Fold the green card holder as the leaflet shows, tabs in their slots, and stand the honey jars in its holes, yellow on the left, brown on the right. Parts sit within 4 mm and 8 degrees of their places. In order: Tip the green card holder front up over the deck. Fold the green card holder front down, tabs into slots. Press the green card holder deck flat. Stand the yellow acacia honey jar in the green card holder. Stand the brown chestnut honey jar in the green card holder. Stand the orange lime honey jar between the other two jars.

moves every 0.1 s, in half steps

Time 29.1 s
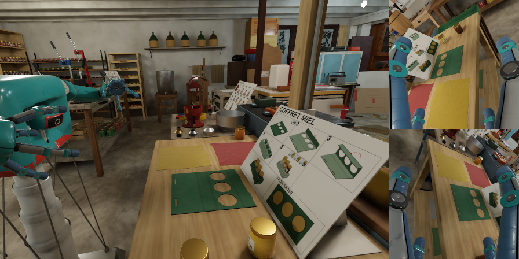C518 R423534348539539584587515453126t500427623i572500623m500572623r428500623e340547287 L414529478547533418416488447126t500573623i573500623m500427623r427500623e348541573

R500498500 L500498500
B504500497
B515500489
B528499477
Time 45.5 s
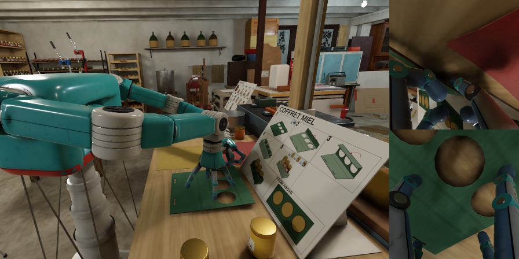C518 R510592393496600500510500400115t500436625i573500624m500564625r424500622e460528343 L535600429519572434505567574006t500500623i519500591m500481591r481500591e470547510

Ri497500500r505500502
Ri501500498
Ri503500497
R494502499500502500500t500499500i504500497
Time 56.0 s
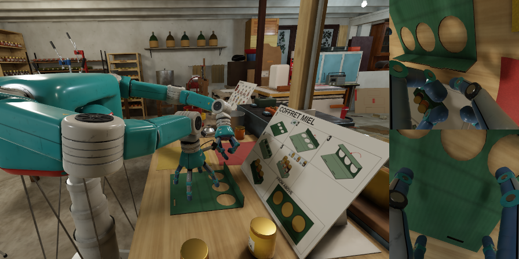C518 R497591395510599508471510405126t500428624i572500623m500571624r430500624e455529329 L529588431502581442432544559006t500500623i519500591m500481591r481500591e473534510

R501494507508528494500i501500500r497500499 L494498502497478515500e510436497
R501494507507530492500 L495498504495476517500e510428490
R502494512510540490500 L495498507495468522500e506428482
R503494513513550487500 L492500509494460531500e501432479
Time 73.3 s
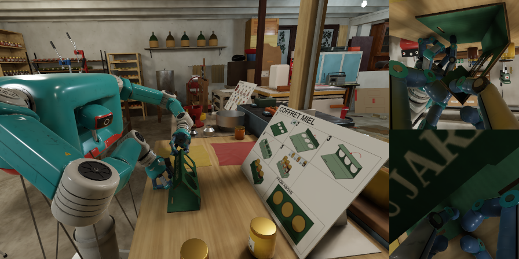C518 R479599406561579507422561491006t500500623i519500591m500519591r480500591e448552330 L481581428492538408580558517000t500501618i519500591m500490620r481500591e458546543

L500514500511504460500
L502520499511504460500
L503526500510502461500
L502528499505500468500
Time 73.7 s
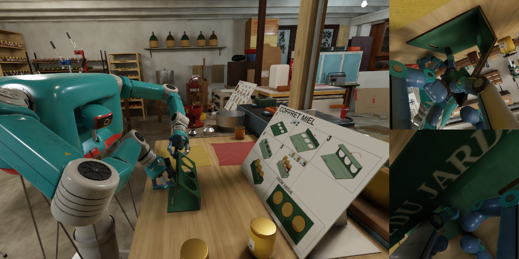C518 R478599405561579507422562491006t500500624i519500591m500519591r480500591e448552330 L480585428502545411594530517000t500501617i519500591m500489620r481500591e462536542

L502524499502500478500
L504514499502500486500
Rm500500501 L506508501502500493500
Rt500509495 L506504501
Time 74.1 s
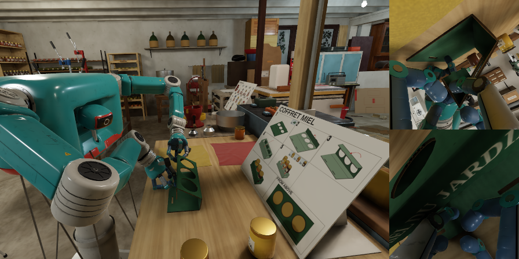C518 R478599405561579507422562491006t500500624i519500591m500519591r480500591e448552330 L480588428508545411597517517000t500501617i519500591m500489620r481500591e466526537

hold
hold
L500504497502500493500
L499506498503500485500
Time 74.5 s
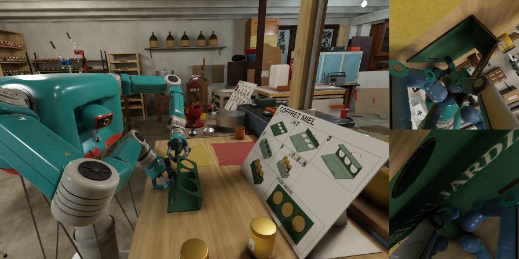C518 R478599406561579507422561491006t500500624i519500591m500519591r480500591e448552329 L480588428509545411597515517000t500501617i519500591m500490620r481500591e468522534

L499512498503500485500t500500502e519456457
L500518500501498492500t500498501e510490477
Rt500509494 L500514500t500496499e504506489
Lt500491494e502502496
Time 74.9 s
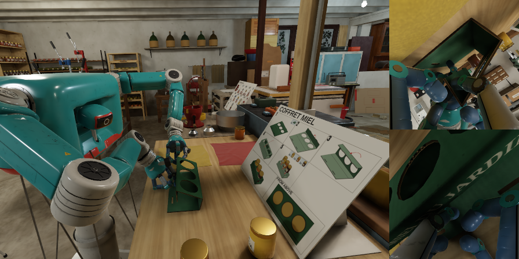C518 R478599406561579507422562491006t500500624i519500591m500519591r480500591e448552330 L480590428513545412598507518000t500504620i519500591m500492619r481500591e470517529

L504504499500500500500t500490493
hold
hold
R497520497m500501500
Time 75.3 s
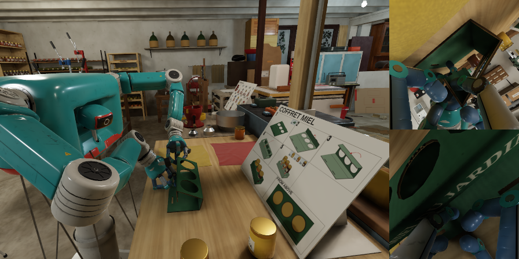C518 R479599406561579507422562491006t500500623i519500591m500519591r480500591e448552330 L480591428513545412598507518000t500503620i519500591m500492619r481500591e470518529

R497510497
R496500498
R487490497499500506500 L500500500
R473474499498504517500t500508495
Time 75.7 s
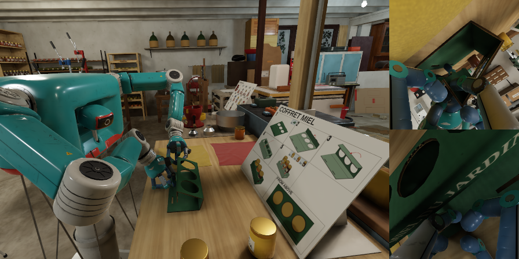C518 R477599405558581507420559491000t500506619i519500591m500520591r480500591e448552329 L480591428513545412598507518000t500502620i519500591m500491619r481500591e470518529

R466456499497504528500t500499501
R469446494493486529500t500493504e517450492 L497500500500500503500
R480442485489464522500t500492505 L492502499501500504500
R495444481489448512500 L489502499501500507500
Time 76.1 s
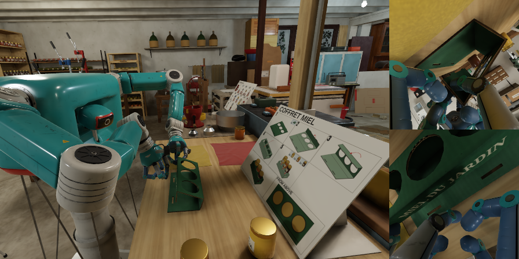C518 R471589404542590507412542478004t500503621i519500591m500520591r480500591e451542327 L479591428512545412598509518000t500503620i519500591m500491619r481500591e470518529

R504452479490440503500 L487502497501500507500
R511460478490434500500 L489502499501500507500
R516468479492434499500 L489502499502500506500
R519478479492434499500 L492502499501500504500
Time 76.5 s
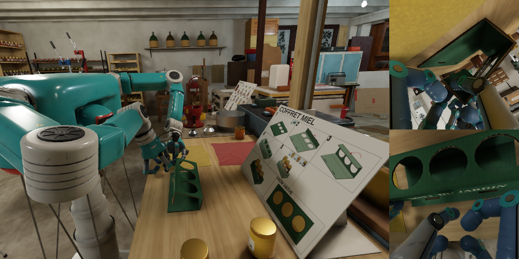C518 R473580399535592519432538437006t500501623i519500591m500520591r480500591e448530317 L477592428510547412597514518000t500503620i519500591m500491619r481500591e470518529

R522488480490432500500 L492500499500500503500
R525496480490432500500
R526498481492434499500
R526500481492436499500
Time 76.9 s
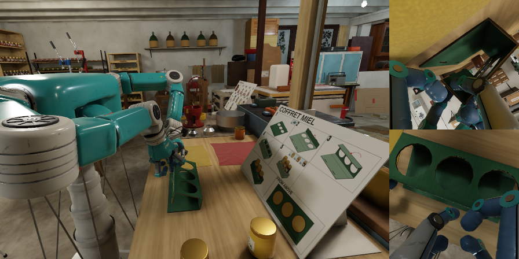C518 R478579395523594527471533410006t500501623i519500591m500520591r480500591e444525312 L476592428509547412597515518000t500503620i519500591m500491619r481500591e470519529

R525502483492436499500
R521508488492448499500
R518516491494462499500
R512522496497480500500
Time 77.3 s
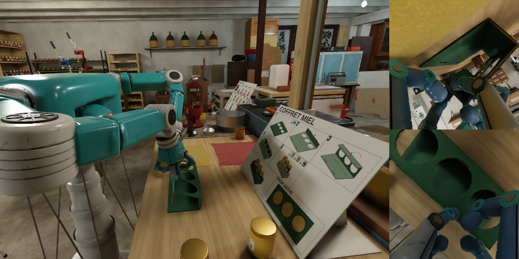C518 R483581392513595528508528404006t500501623i519500591m500520591r480500591e445524312 L476592428509547412597515518000t500503620i519500591m500491619r481500591e470519529

R506522498
R500514500500498500500
hold
Rt500499501 L500496500500500500500
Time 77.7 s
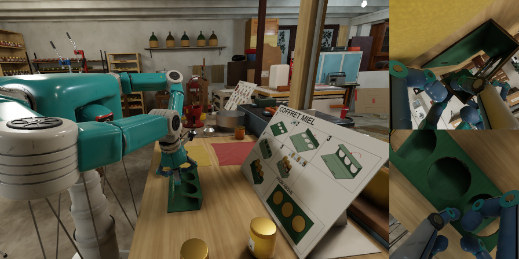C518 R484584392512595529511528405005t500501623i519500591m500520591r480500591e445526313 L476592428509547412597515518000t500503620i519500591m500491619r481500591e470519529

hold
Rt500498501
hold
Lt500508502m500498499
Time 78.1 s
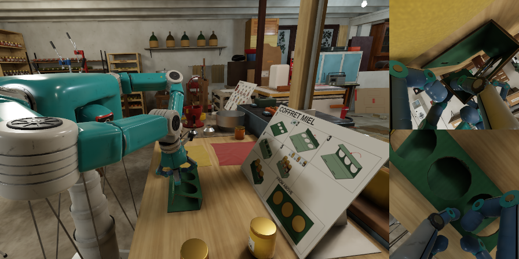C518 R484584392512595529511528405005t500501623i519500591m500520591r480500591e445526313 L476592428509547412597515518000t500503620i519500591m500491619r481500591e470519529

Lt500512502m500493500
Rt500497501 Lt500512502
Rt500498501 Lt500512501m500492503
Lt500512500m500500503
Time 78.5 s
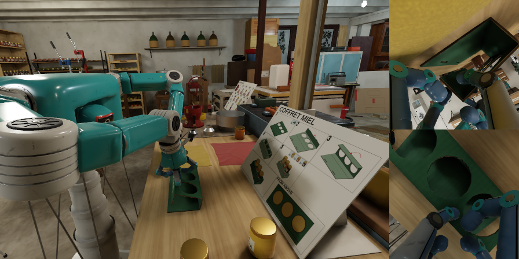C518 R484584392512595529511527404006t500500623i519500591m500520591r480500591e445526313 L476592428509547412597515518016t500515622i519500591m500485619r481500591e470519529

R498500501 Lt500508499m500505501
Lt500502498m500506501
Rt500498502 Lm500503501
Lm500501502
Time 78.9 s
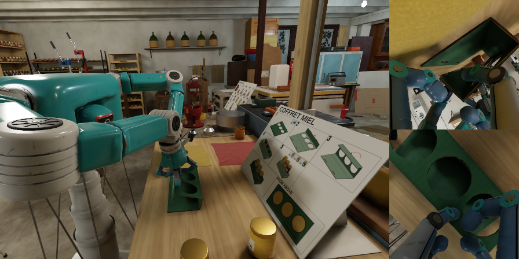C518 R484584392512595529511527404006t500500623i519500591m500520591r480500591e445526313 L476592428509547412597515518019t500521620i519500591m500489622r481500591e470519529

Lm500500502
Lm500500501
Rt500497501
hold
L498498501
L496498514
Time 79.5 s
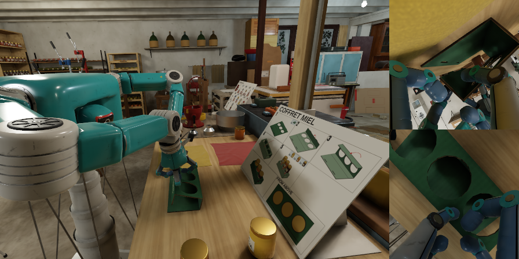C518 R484584392512595529511527404006t500500623i519500591m500520591r480500591e445526313 L476592429509547412597515518019t500521620i519500591m500489623r481500591e470519529

L496498527504500499500
L494498525509496498500
R497500500 L493498516516492497500
R494504499 L492498509522490495500
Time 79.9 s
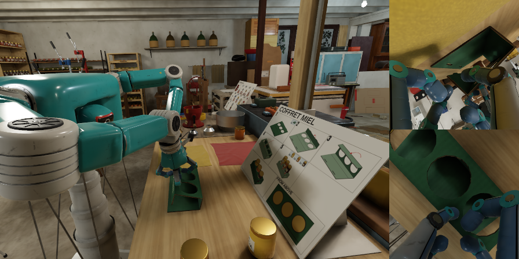C518 R484584392512595529511527404007t500499623i519500591m500520591r480500591e445526313 L475592433513554417597512523019t500521620i519500591m500489623r481500591e470512528

R492506499 L493500508525488493500
R487508500 L495500507525486493500
R487510500 L495500504523488494500
R489510499 L495500504517492496500
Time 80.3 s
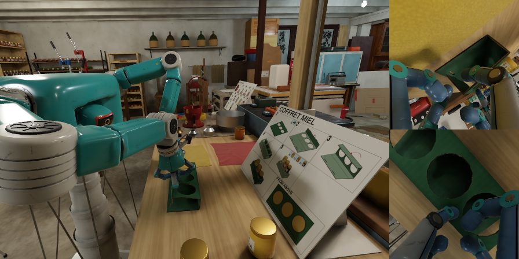C518 R482586392512595529511527404008t500499624i519500591m500520591r480500591e444527312 L475593435523567429594502533019t500521620i519500591m500489623r481500591e472496510

R492508499t500499501 L497500503513494497500e498480468
R493504501 L498498501
hold
hold
Rt500499500
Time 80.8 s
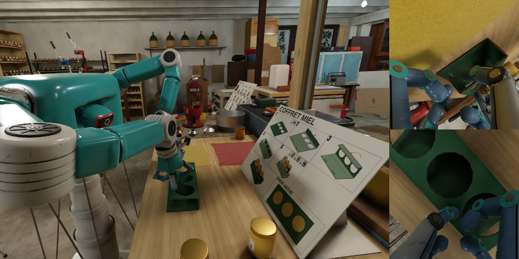C518 R481587392512595529511527404008t500499624i519500591m500520591r480500591e444528312 L475594436525570433594500535019t500521620i519500591m500489623r481500591e472493506

Rt500501500
R498500501t500501500
hold
R499502498
R499504498t500499500
hold
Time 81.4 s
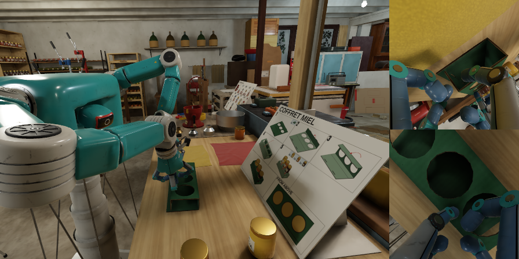C518 R481588392512595529511527404007t500499624i519500591m500520591r480500591e444528312 L475594436525570433594500535019t500521620i519500591m500489623r481500591e472493506

R498502501
Rt500501499
hold
R497500500
R496502498
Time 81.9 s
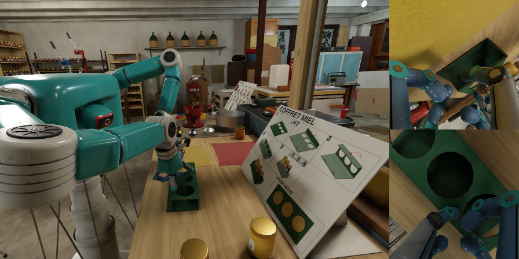C518 R481588392512595529511527404007t500500623i519500591m500520591r480500591e444528312 L475594436525570433594500535019t500521620i519500591m500489623r481500591e472494506

R496504498
R497504500
hold
hold
R504480499 L505494519e498502532
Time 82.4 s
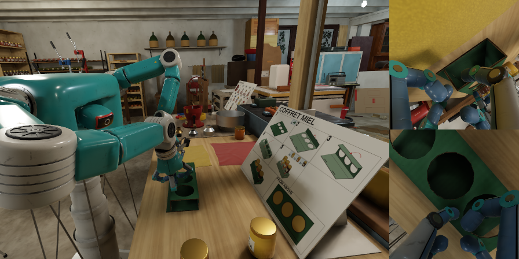C518 R481589392512595529511528405006t500500623i519500591m500520591r480500591e444529312 L475594436525570433594500535019t500521620i519500591m500489623r481500591e472494506

R514454499 L514488540e492502563
R535432502499502498500e512458508 L517474553e482488573
R552428494499506498500 L514462556e474472573
R562444465499522498500 L512450550e467462568
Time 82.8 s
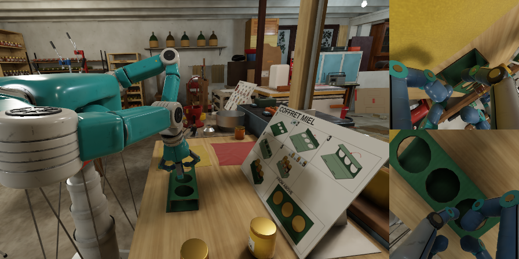C518 R488577392513595528509527404006t500500623i519500591m500520591r480500591e446521314 L478589446525569432594500535019t500521620i519500591m500489623r481500591e468491521

R568468435497538497500 L509444547e460460565
R569486416498548494500 L507442543e456460561
R563496413497554493500 L504448540e456466556
R562500411497554493500 L504458533e463476543
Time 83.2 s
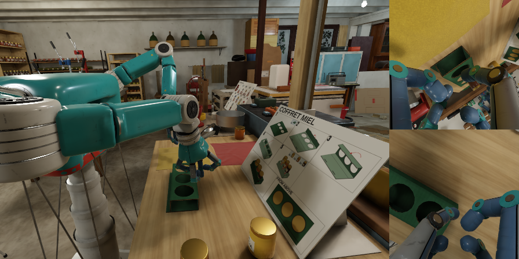C518 R503573375524595520477526406006t500500623i519500591m500520591r480500591e443518310 L480577455525569432594500535019t500521620i519500591m500489623r481500591e459482534

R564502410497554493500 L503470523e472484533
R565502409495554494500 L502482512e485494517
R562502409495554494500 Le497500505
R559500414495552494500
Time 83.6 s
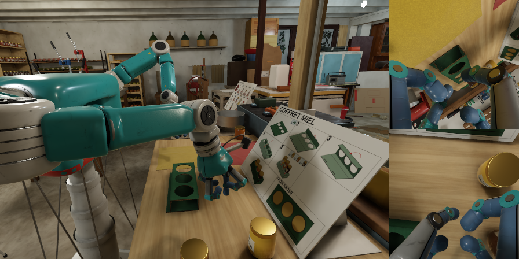C518 R518574355533594506442525422006t500500623i519500591m500520591r480500591e442518309 L481573459525569432594500535019t500521620i519500591m500489623r481500591e455480539

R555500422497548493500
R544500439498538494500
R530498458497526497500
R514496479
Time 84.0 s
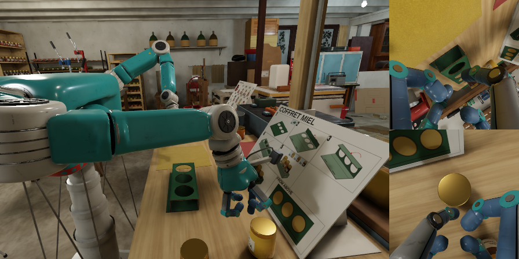C518 R528574341536593494423526442006t500500623i519500591m500520591r480500591e444519312 L481574458525569432594500535019t500521620i519500591m500489623r481500591e455480539

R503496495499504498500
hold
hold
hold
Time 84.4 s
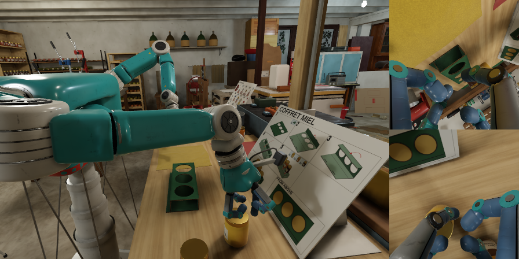C518 R529574340537593493422526443006t500500623i519500591m500520591r480500591e444519312 L481573458525569432594500535019t500521620i519500591m500489623r481500591e455480539

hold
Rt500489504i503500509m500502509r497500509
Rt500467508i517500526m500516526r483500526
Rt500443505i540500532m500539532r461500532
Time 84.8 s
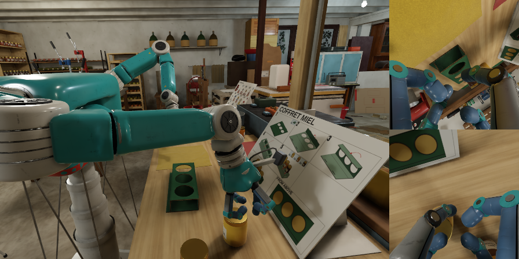C518 R529574340537593493422526443020t500489627i522500601m500523601r477500601e444519312 L481574458525569432594500535019t500521620i519500591m500489623r481500591e455480539

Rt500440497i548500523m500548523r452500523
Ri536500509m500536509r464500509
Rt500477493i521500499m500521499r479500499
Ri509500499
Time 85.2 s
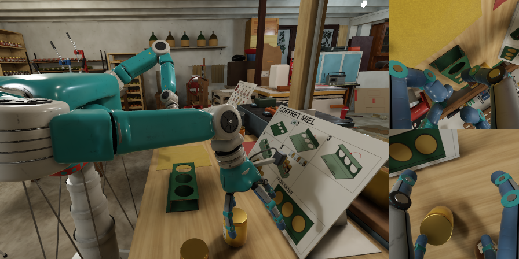C518 R529574340537593493422526443124t500431625i568500624m500568624r432500624e444519312 L481574458525569432594500535019t500521620i519500591m500489623r481500591e455480539

Rr495500499
R494496502i502500500
R480496514500496500500m500501500r499500500
R465494523500492500500
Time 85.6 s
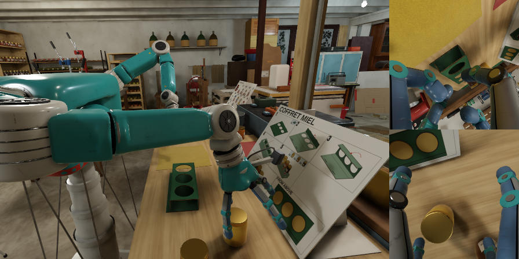C518 R527574341537593493423526442126t500427623i573500623m500572623r427500623e444518311 L481574458525569432594500535019t500521620i519500591m500489623r481500591e455480539

R454492532500492500500
R451492535501492502500
R458494531501492502500
R469494522500494500500
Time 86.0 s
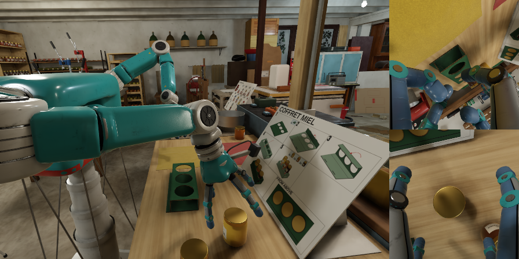C518 R518573348537593496426526438126t500427623i573500623m500573623r427500623e440517307 L481573458525569432594500535019t500521620i519500591m500489623r481500591e455480539

R483496511
hold
hold
R503510500t500505500i496500500m500495500r505500500
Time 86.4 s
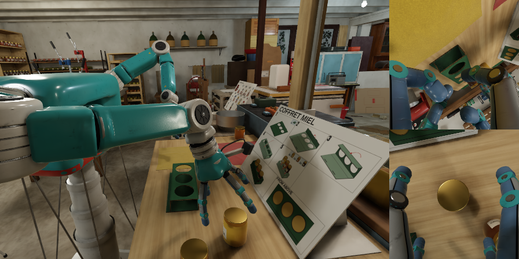C518 R516573349537593496427526437126t500427623i573500623m500573623r427500623e439517307 L481574458525569432594500535019t500521620i519500591m500489623r481500591e455480539

R507522499t500512500i488500500m500488500r512500500
R509528498t500512500m500488500r512500500
R507526499t500510500i490500500m500489500r511500500
R507524499t500507500i490500500m500489500r511500500
